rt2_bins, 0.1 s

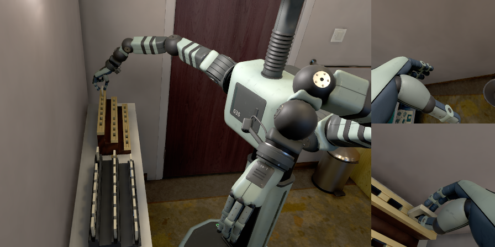R 390 -733 168, 3 5 -100, 88 -48 0, 17, tips 13 23 104, 19 53 106, 5 53 105, -9 34 54. L 461 341 434, 0 0 -100, -96 -29 0, 81, tips 13 10 103, 18 -89 104, 3 -89 105, -11 -90 102. Base. Camera 767 573 862, -48 -68 -55, -85 52 10

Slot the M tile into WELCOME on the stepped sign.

0 129 132 133 128 128 128 206 128 128 128 128 128 128 128 128 128 128 128 128 128 128 128 128 128 128 0 128 128 128 128 128 128 128 128 128 128 128 128 128 128 128
